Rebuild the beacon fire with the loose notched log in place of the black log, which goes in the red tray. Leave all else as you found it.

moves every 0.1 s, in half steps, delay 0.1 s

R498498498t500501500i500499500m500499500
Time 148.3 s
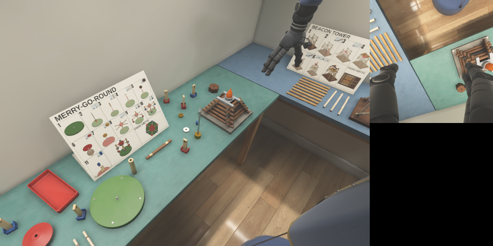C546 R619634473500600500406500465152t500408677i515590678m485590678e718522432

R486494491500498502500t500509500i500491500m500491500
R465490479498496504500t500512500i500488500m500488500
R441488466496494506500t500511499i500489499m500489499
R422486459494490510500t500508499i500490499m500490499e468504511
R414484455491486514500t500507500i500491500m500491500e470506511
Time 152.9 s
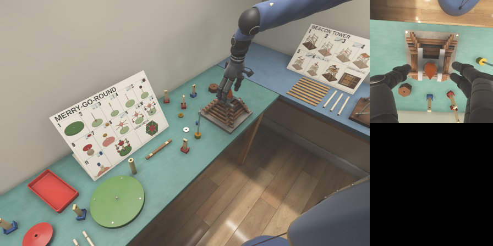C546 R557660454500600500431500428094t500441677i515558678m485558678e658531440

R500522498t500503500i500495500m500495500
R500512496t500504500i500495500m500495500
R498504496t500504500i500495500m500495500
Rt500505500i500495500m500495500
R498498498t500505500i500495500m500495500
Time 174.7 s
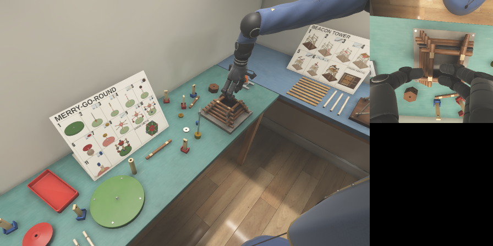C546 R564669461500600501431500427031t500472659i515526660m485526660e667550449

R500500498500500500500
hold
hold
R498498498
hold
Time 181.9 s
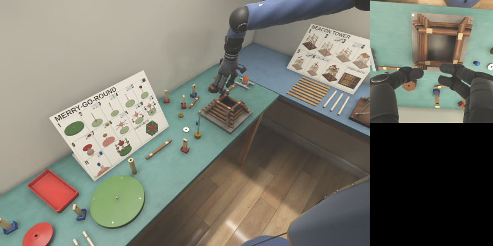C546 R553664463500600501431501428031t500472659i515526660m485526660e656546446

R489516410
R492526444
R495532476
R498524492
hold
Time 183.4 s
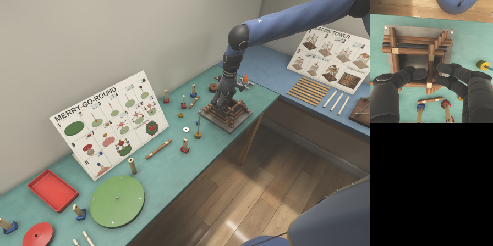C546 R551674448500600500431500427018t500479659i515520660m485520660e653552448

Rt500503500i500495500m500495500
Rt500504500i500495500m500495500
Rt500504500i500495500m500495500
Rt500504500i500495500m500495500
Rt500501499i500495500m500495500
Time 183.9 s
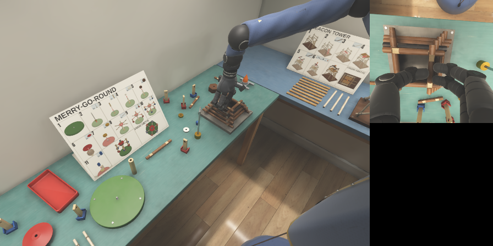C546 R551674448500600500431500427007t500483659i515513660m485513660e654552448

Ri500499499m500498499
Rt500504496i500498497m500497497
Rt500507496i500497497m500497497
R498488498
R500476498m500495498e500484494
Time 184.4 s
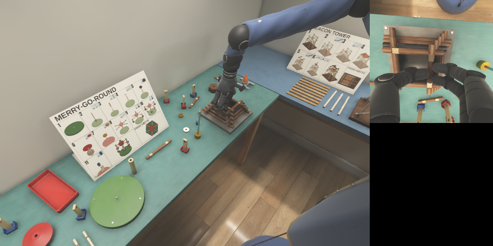C546 R551674448500600500431500427006t500483659i515512660m485512660e654553448

R504464506500498500500
R513460518500492500500
R532468545500472500500
R547484568500450500500e536472497
R553492580500434500500e534460491
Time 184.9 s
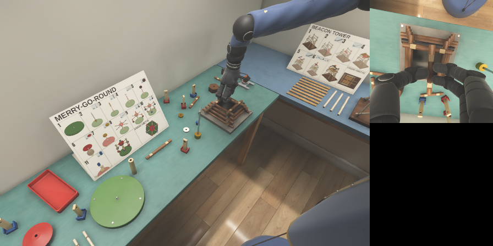C546 R557666457499600500448500415006t500483659i515512660m485512660e660544447

R553496576500424500500e528466491
R551496572502420500500
R549496570502420500500
R549498572502418500500
R549498572502418500500e512478492
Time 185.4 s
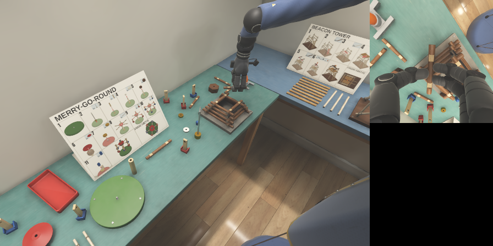C546 R570666475500600499512499401006t500483659i515512660m485512661e667538445

R551504574502422500500
R551518572502428500500
R542542562502442500500e507530514
R528572541502464500500e513576534
R513590518502484500500e522614545
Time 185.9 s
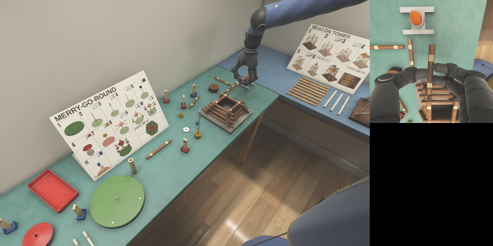C546 R584675495500600499571500429006t500483659i515512660m485512661e671541446

R502592504502494500500e522624543
R500576498e511596530
R498552494
R498530494
hold
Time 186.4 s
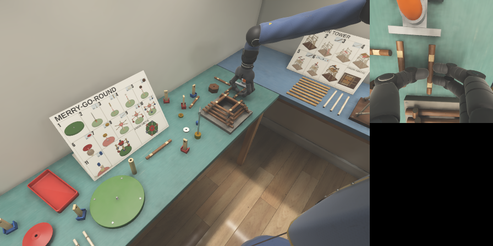C546 R584694496500600500573500431006t500483659i515512660m485512661e674561453

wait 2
R500500498t500505498i500496499
Rt500502499i500499499m500498499
Rt500499500i500501500m500501500
Rt500498500i500502500m500502500
Rt500496500i500504500m500504500
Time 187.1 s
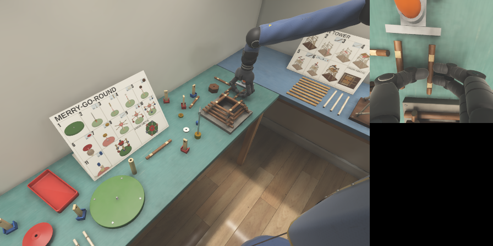C546 R584695496500600500572500431008t500482659i515513660m485513660e674561453

R498494498t500495500i500505500m500505500
R498472498t500490500i500512500m500512500
R500444498t500493500m500511500
R500418496
R498404494
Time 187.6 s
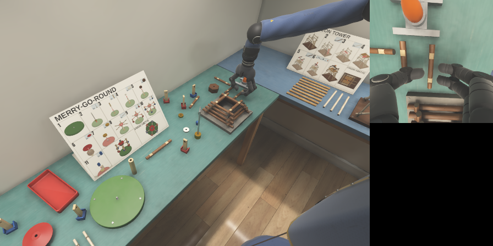C546 R584684496500600500572501431030t500473659i515525660m485525660e676555452

R491402476
R480412453e497448482
R471444427
R464474407
R462492397
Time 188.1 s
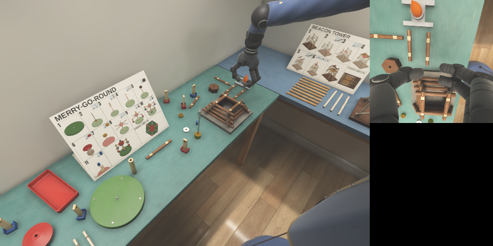C546 R579667484499600501572501431031t500472659i515526660m485526661e677544448

R464498399
R464498397
R462498397e472498497
R464506403e466500497
R469514413
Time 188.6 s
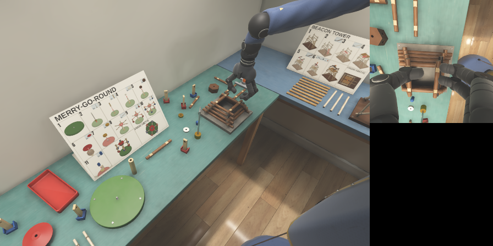C546 R569666457500600501572501431031t500472659i515526660m485526661e672542447

R480526447
R491534476
R498524492
hold
R500498498
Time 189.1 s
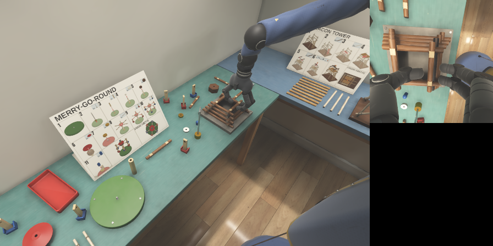C546 R566673447500600500572500431031t500472659i515526660m485526661e666546448

hold
hold
R500510496t500507499i500495500m500494499
R500520496
Ri500495500m500495500
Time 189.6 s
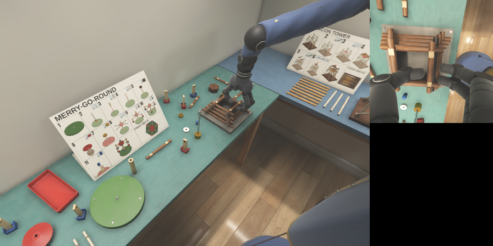C546 R566676447500600500572500431023t500477658i515523660m485523660e666548449

R498502498i500495500m500495500
Rt500501500i500495500m500495500
Rt500502500i500495500m500495500
Rt500503500i500495500m500495500
Rt500504500i500495500m500495500
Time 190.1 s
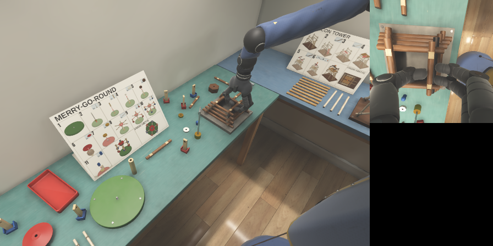C546 R566676447500600500572500431014t500480658i515516660m485516660e666548449

Rt500504500i500495500m500495500
Rt500504500i500495500m500495500
Rt500499500i500499500m500499500
Rt500501499i500499499m500499499
Rt500503497i500497497m500497497
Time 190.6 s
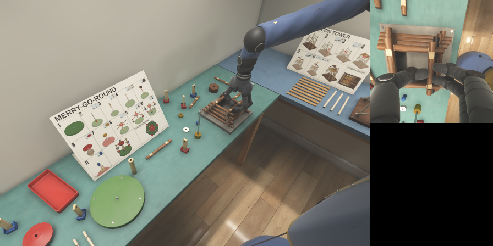C546 R566676447500600500572500431007t500482659i515512660m485512660e666548449

R500496498t500505497m500496498
R500488498
R500476498t500506497i500496498
R502462502
R508454510m500495498
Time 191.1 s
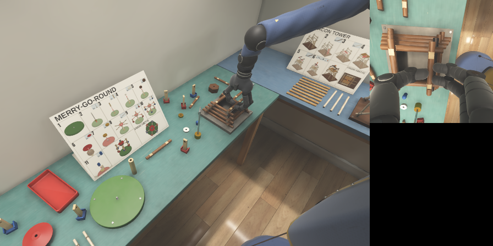C546 R566672448500600500572500431007t500483659i515512660m485512660e667546448

R527460533e532478495
R548474556e548486498
R561486570e556498502
R563496574e556504504
R563496576e552508504
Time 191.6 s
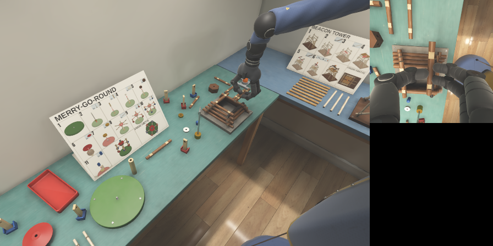C546 R579666463499600500572500431007t500483659i515512660m485512660e680542447

R563496576e550506502
R563496576e544506500
R563500574e540508500
R559516570e534518505
R552538562e524530509
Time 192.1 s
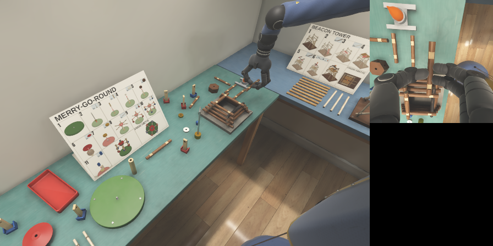C546 R596667483499600499573500431007t500483659i515512660m485512660e693544447

R536566541e511542514
R519584519
R504584506
R500576498
R498558496
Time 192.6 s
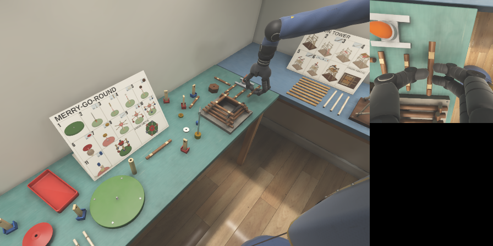C546 R602686490500600499572500431007t500483659i515512660m485512660e694553450

R500538496
R500516498
hold
hold
hold
hold
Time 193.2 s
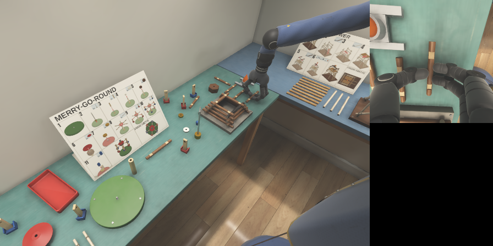C546 R602694490500600500572500431007t500483659i515512660m485512660e693560452

Rt500503499i500498500m500497499
R498498496t500501500i500499500m500499500
Rt500498500i500502500m500502500
R500498498t500497500i500503500m500503500
Rt500495500i500505500m500505500
R500494498t500490500i500512500m500512500
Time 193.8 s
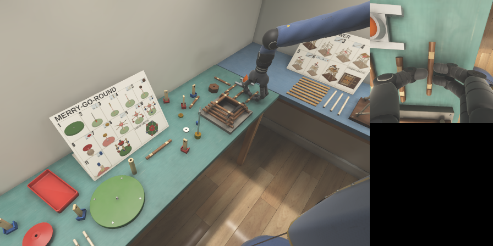C546 R602694490500600500572500431011t500481659i515514660m485514660e693560452

R498474498t500492500i500511500m500512500
R498448498t500495500
R500424496m500504500e506458488
R498408496e503452486
R484404491e493452486
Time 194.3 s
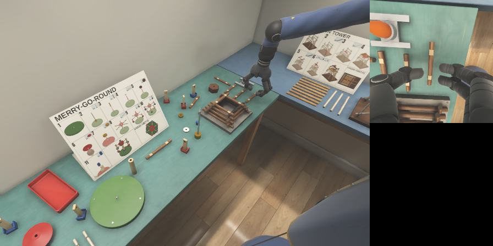C546 R602679489500600500572501431031t500472659i515526660m485526661e695551449

R465414481e477456487
R441440466
R420468455
R410486451
R410494451
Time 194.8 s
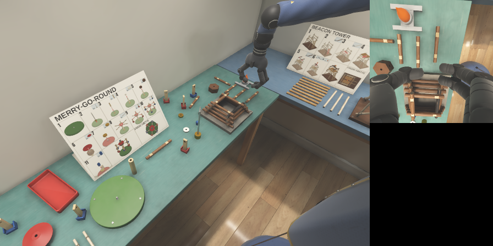C546 R587666482500600500572500431031t500472659i515526660m485526661e687543448

R410498449e424502499
R410498447
R412498449
R412500449
R416506453
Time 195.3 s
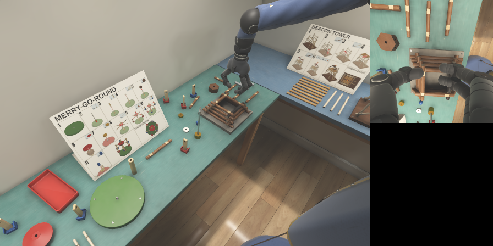C546 R561666468500600500572500431031t500472659i515526660m485526661e662544447

R426514459
R455526474e454520498
R481532487
R498520496
R500506498
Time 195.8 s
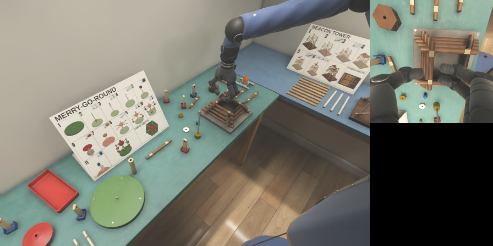C546 R550673462500600500572500431031t500472659i515526660m485526661e651548446

hold
hold
hold
hold
R500510496t500506500i500496500m500495500
R502522496t500507500i500495500
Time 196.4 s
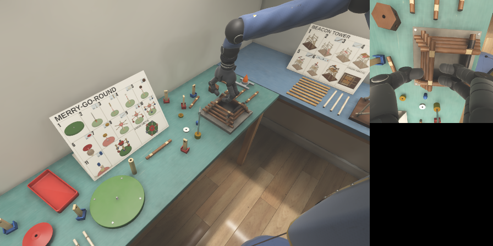C546 R550673462500600500572500431031t500472659i515526660m485526661e651548446

R500518496i500495500m500494500
Rt500503500i500495500m500494500
Rt500502500i500495500m500494500
Rt500502500i500495500m500494500
Rt500503500i500495500m500494500
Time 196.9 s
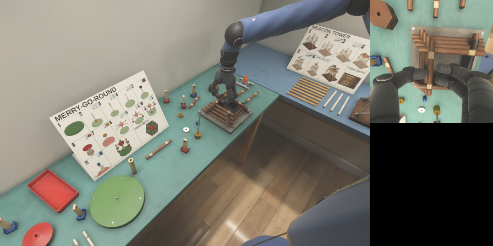C546 R550676462500600500572500431015t500480659i515518660m485517661e651551447

Rt500504500i500495500m500494500
Rt500504500i500495500m500494500
Rt500501500i500495500m500494500
Rt500499499i500495500m500500499
R500498498t500502498i500499499m500498498
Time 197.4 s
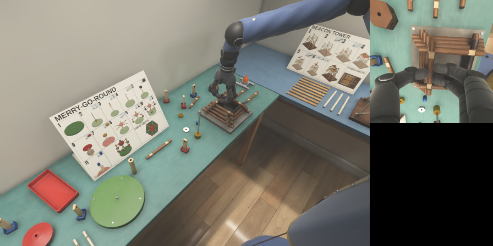C546 R550676462500600500572500431007t500482660i515512661m485511662e651551447

Rt500505497i500499498m500497497
Rt500508496i500498497m500495497
R500488498m500495498
R500476498i500496498
R508460500
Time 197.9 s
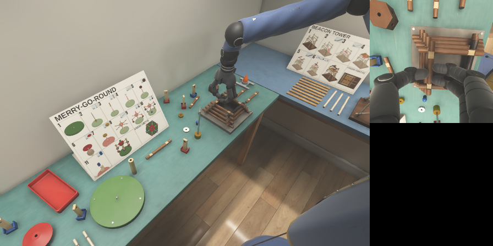C546 R550675462500600500572500431006t500482659i515512660m485511661e652549447

R522452503
R554460512
R585478519
R601490524e590490509
R605494526e592490504
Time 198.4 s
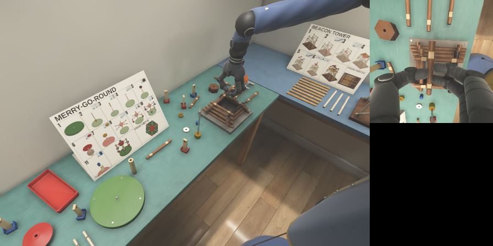C546 R562666465500600500572501431006t500483659i515512660m485511661e664545447

R605496526e592500504
R607500524e594504502
R605498526e592500496
R605498526e590502495
R605504524e588512495
